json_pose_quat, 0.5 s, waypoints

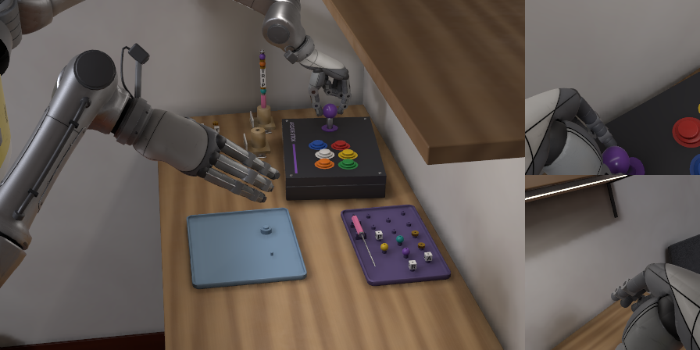R 534 -350 1123, 60 45 -66, 61 -79 2, 104, tips 9 -10 133, 25 112 135, 7 113 135, -11 113 131. L 781 394 868, 0 0 -100, -100 -7 0, 18, tips 15 -27 135, 16 -74 136, 7 -48 68, -11 -46 61. Base. Camera 489 -1433 1680, 6 88 -47, 100 -9 -2
{"right": {"position": [0.534, -0.350, 1.123], "rotation": [0.126, -0.861, -0.298, -0.393], "gripper": 0.104, "thumb": [0.009, -0.010, 0.133], "index": [0.025, 0.112, 0.135], "middle": [0.007, 0.113, 0.135], "ring": [-0.011, 0.113, 0.131]}, "left": {"position": [0.781, 0.394, 0.868], "rotation": [0.002, -0.733, 0.681, 0.001], "gripper": 0.018, "thumb": [0.015, -0.027, 0.135], "index": [0.016, -0.074, 0.136], "middle": [0.007, -0.048, 0.068], "ring": [-0.011, -0.046, 0.061]}, "base": [0.000, 0.000, 0.000]}

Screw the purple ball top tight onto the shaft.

{"left": {"position": [0.782, 0.395, 0.867], "rotation": [-0.003, -0.931, 0.364, 0.000], "gripper": 0.023, "thumb": [0.015, -0.024, 0.134], "index": [0.016, -0.080, 0.135], "middle": [0.007, -0.047, 0.068], "ring": [-0.011, -0.045, 0.061]}, "base": [0.000, 0.000, 0.001]}
